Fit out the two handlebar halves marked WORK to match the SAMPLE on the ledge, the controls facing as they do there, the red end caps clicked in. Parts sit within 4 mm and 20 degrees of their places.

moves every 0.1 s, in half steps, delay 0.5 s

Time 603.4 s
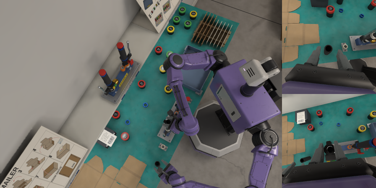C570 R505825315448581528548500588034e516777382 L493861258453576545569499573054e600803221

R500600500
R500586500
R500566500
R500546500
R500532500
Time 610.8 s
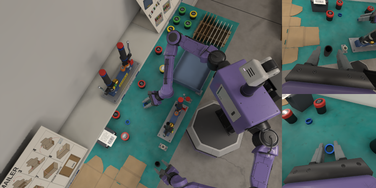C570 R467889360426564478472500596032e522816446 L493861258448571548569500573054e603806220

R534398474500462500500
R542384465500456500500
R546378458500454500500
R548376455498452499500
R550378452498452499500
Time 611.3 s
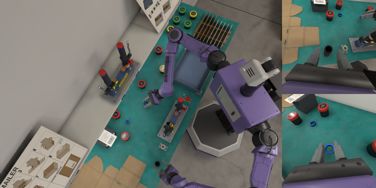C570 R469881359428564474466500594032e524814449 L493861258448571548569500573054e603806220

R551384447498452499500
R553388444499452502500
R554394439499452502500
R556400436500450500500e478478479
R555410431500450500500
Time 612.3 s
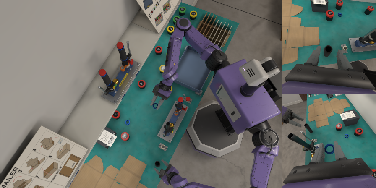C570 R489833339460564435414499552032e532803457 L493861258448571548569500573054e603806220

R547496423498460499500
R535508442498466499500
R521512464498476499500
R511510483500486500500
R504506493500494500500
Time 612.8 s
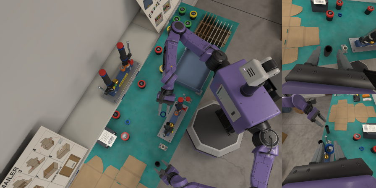C570 R502820322486564425402500518032e523797447 L493861258448571548569500573054e603806220

hold
hold
hold
hold
hold
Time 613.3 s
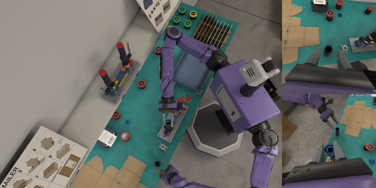C570 R507822312501564423400500498032e517796437 L493861258448571548569500573054e603806220

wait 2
R500508500500498500500 L490512508
R500514500 L481526519500502500500
R499520502 L475550524
R499524502 L476566522
R500530500 L483568515
R501540498 L492556509
R500562500 L498538503
R501584503 L498522499
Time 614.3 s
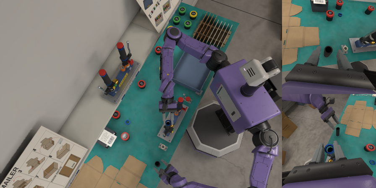C570 R508823311502564423400500497032e516796436 L492863259449571548569500573054e602807221

R501600503
R500602500 L500502500500500500460
R500590500 L500500500500500500460
R502572501 L500500500500500500460
R502550501 L500500500500500500490
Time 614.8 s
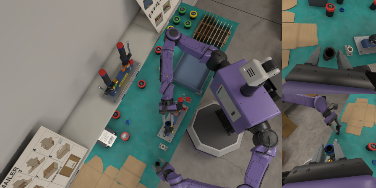C570 R508830311502564423400500497032e516799437 L489875262449571549569500572054e596812223

R500536500 L500498500500500500490
R500520500 L500484500500500500490
R500512500 L501466503
L502442511
R499500502500500500513 L505422522
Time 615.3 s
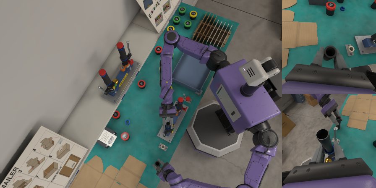C570 R508850311503564423400500497032e515805436 L488876262449571549569500572034e596813223

L507400533500502500500
R501498503 L508386543
R501492510 L511378550
R501482517 L512378555
R498472529 L512378558e505440508
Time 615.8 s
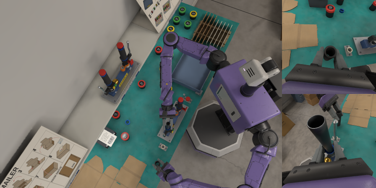C570 R508856311502564423400500497032e515806436 L489872263449571549569500572034e597811223

R494466542 L513380564e498438513
R472474558500504500500 L513382568e496438517
R449488572500508500511 L516386575
R420510575500520500500 L515392579
R405530569500532500500 L519400589500498500500
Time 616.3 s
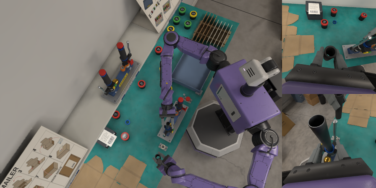C570 R507854313502564423400500497045e516806437 L490848272449571549570500572034e599799222

R397542555500542500500 L521412597
R400546540500546500500 L521426607
R402546527500546500500e493514496 L521448614
R404548516500546500500 L521470614502500501500
R404550509500548500500 L518494600
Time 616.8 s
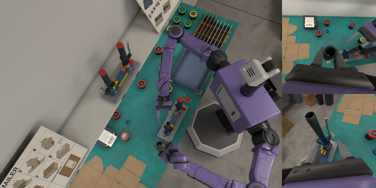C570 R500850325499564423400500502056e523806448 L494823287449571549570500572034e598786226

R401548502500548500500 L514506578
R393550495499548502500 L509510549
R387550491501546503500 L505508525500502500500
R383548486501540503500 L502506508
R385544482500532500500e462532430
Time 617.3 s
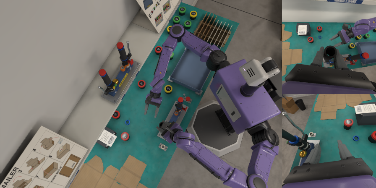C570 R478860334475564428406501533056e524809450 L498808310449571548569500573034e594776234

R402536482500520500500e469526437
R426530485
R456518491
R478510493499498502500 L502498501
hold
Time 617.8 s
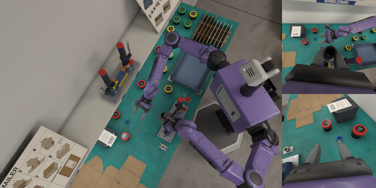C570 R455871334452564440422500563056e517812439 L500810321449571549569500572034e590773238

hold
hold
R500500500
hold
hold
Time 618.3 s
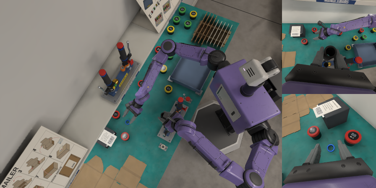C570 R440877331447564445428500569056e512816429 L500810321449571549569500572034e590773237

L500500500
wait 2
L511500490
L522502481
L529502474
L529504474503498499500
L523506479
R498502499 L513508487
R493510496 L506512494
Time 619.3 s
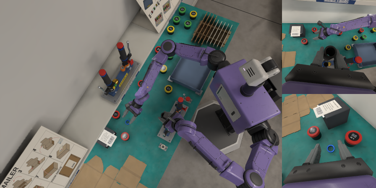C570 R440877331448564444427500568056e512816429 L501810320449571549569500572034e590773237

R489522491502502501500 L501516498
R489540488 L501522498
R490550489 L501526498
R493548493 L500540500
R497538498 L502552501
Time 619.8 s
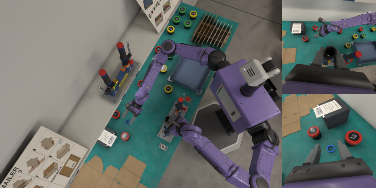C570 R440877331448564444427500568056e512816429 L506811315449570549569499573034e596775233

R497524501 L502564501
R500514500 L500568500
L502570501e490512501
R501502498500500500460 L500570500
R500502500500500500460 L500568500
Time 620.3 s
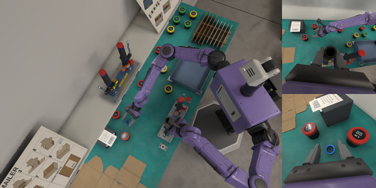C570 R437886329447564445428500569056e511820424 L506817315449570549569499573034e596776232

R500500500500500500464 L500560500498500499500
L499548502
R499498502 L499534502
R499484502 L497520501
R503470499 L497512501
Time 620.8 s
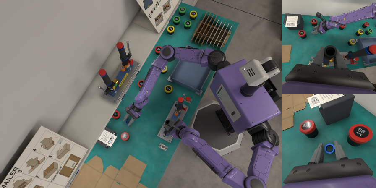C570 R437888329447564445428499569033e511822423 L506832315448570549569499573033e594779231

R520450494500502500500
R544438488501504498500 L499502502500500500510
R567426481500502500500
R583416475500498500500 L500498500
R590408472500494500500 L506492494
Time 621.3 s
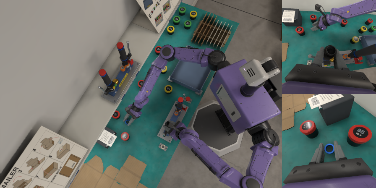C570 R437887329447564445428499569033e511821423 L506840315449571549569500573033e592782231

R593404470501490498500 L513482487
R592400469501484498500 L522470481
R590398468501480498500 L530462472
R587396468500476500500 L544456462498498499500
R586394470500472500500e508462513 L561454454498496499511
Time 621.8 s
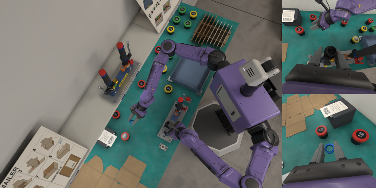C570 R449872325446564445428499570032e512816429 L506841315449571549569500573043e592782231

R588394471500468500500e508466513 L586460463498498496500
R588392471501464498500e506470509 L606474483496504495500
R590392472501460498500e506466506 L610494526493514493500
R590396475499456497500 L602512564493522493500
R591406481498454499500 L585526596493526493500
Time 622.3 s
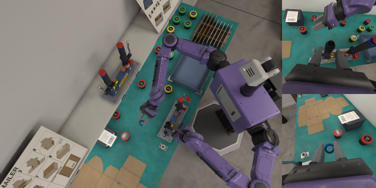C570 R468851319454564439420499560032e513807433 L512834310448571548568500573044e599781227

R591422485498452499500 L571534611494528494500
R588444490500452500500 L557540618494526494500
R583464494500454500500 L547544619496524495500
R569494497498462499500 L539550620496522495500
R552516501498470499500 L530556619496520495500
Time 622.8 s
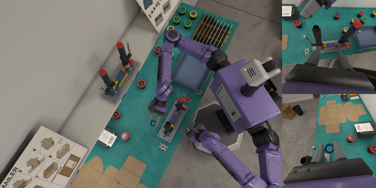C570 R487828313472565429407499536032e515799435 L533831312454574549573500568054e614780223

R531524501499480497500 L521564618495518497500
R513518502 L514570614497514498500
L507578607497510498500
R502504501500498500500 L501586598
L494592587498500499500
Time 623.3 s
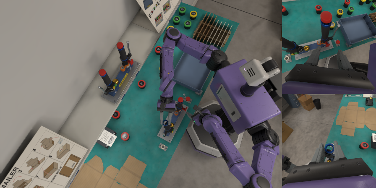C570 R505819311496564424400499505032e516797436 L544840337466578553584500554054e597773233

R500500500 L489594572498494499500
L486586551498490499500
L488570533498490499500
L492548516500492500500
L494526506500494500500
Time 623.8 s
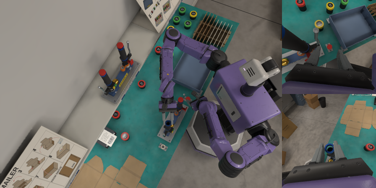C570 R508822312502564424400500498032e516799436 L546856360473581552588500547054e574772256

L497512501
hold
L500502500
hold
hold
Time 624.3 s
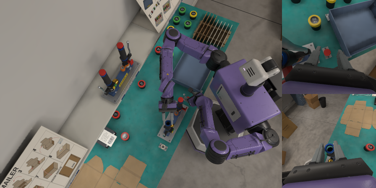C570 R507822312502564423400500498032e516799436 L544872370471582550586499552054e562783270

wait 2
R502506501 L497510505499500502500
R502514501 L493522510
R502520501 L492540512
R500522500 L493550510e486530522
R500522500 L496548507e488530518
R500522500 L498538503e491524513
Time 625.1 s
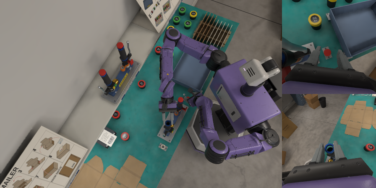C570 R507822312502564423400500498032e516799436 L544873370470582549585499552054e562784271

R500516500 L500524500e495518504
R501510498 Le497510501
R501506498 L501504498
hold
hold
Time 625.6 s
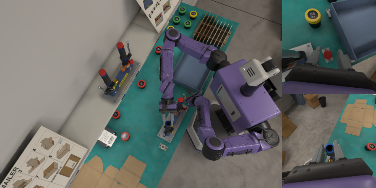C570 R508826312502564423400500498032e516800437 L542882372470582549585500552054e559790275

hold
R501504498501500498513 L498500499500502500460
L500500500500502500460
R498500499500500500500 L500500500500500500460
R500498500 L500500500498500499490
R499494504 L500500500498500499490
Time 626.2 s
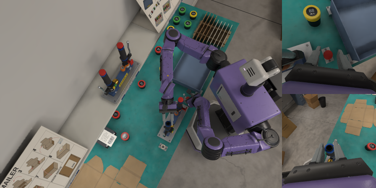C570 R508827312501564423400499498032e516801437 L542884372470582549585500552054e558792275

R501488510 L500500500500500500490
R501480520 L500494500
R500472529 L500482500
R492472542500506500500 L503464499
R478482555503512499500 L506448499500504500500
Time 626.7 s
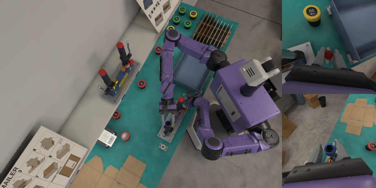C570 R507828312502564423400500498045e516801437 L542884372470582549585500552031e559792275

R462506566503522499540 L510430492500508500500
R447536570504528501540 L516410482500512500500
R438564569504532501540 L520396473500516500500
R436582566506532499520 L525386466500518500500
R440588559504530498500 L522388462498520499500
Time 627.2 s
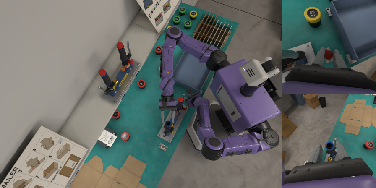C570 R507824316501564423400500498045e518800441 L542882372470582549585500552031e559790275

R446588551503526499500 L521394461498520499500
R455578540503522499500 L516402460499522497500
R466564530503518499500 L511406457501522498500
R477546521503512499500 L507408452501524498500
R486526510502508501500 L501410448500526500500
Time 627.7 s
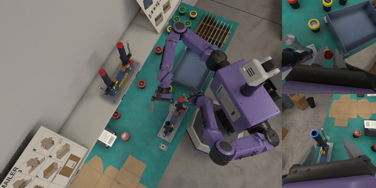C570 R496832331486566426402500518094e527804452 L546862367474582551590501544031e567775267

R494512506 L494414443500528500500
L486420441498530499500
L475428436499530497500
L461436432499532497500
L446448429501532498500
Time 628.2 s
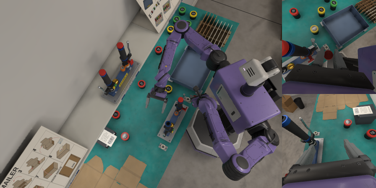C570 R487848340476567430406500533094e531807456 L549841359482582555595501530031e579770251

L431460426500532500500
L417474427500532500500
L401486428498530499500
L392498435498526499500
L390506442498522499500
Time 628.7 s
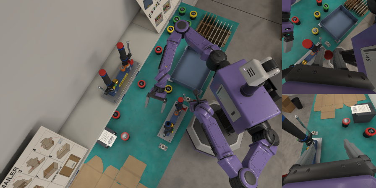C570 R486849340474567431406500535094e531808456 L545823346494582557600501509031e585777239

L400510452500516500500
L417510463500512500500
L440510475499508502500
L464508486
L483506494499502502500
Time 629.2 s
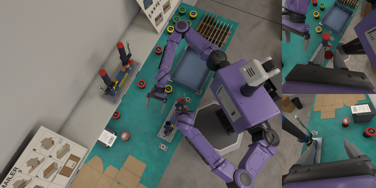C570 R486849340474568431406500535094e531808456 L527817330508582557599500486031e581781240

hold
hold
L498500499
hold
hold
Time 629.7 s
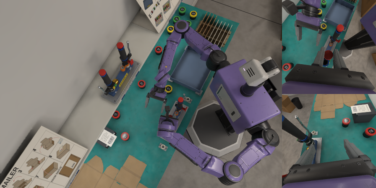C570 R486849340474568431406500535094e531808456 L511819323513582556597500477031e574783247

hold
hold
L498500489
L495502478501500498500
L494504470
L494506470
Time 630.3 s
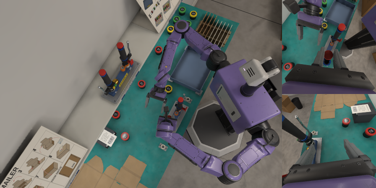C570 R486849340474567431406500535094e531808456 L509819323513582556597500476031e573784248

L495506475
L497508486
L499512494
L499516497
L501518498
L501520498
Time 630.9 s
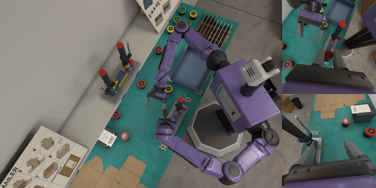C570 R486849340474567431406500535094e531808456 L509820318514582556597500477031e574784247

L500518500
L500518500
L500516500
L500516500
L500518500498500499500
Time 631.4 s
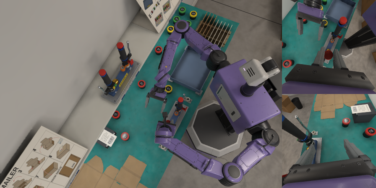C570 R486849340474567431406500535094e531808456 L508823316514582556597500476031e574786246

L500518500
hold
hold
L500514500
R497500498 L500508500
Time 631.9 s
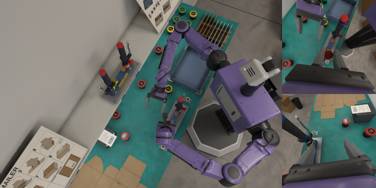C570 R486849340474567431406500535094e531808456 L508825316513582556597500477031e574787245

L500504500
L500500500
L500498500
L500496500
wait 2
L500498500500500500512
hold
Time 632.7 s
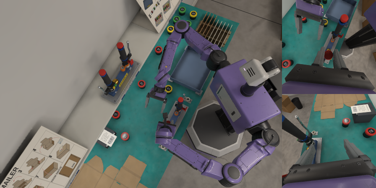C570 R486849340474567431406500535094e531808456 L508825316513582556597500477031e574787245

L499488497
L500478493
L504462483499498497500
L509454472501492498540
L524466449503480499540e548484455
L540488424504470501522
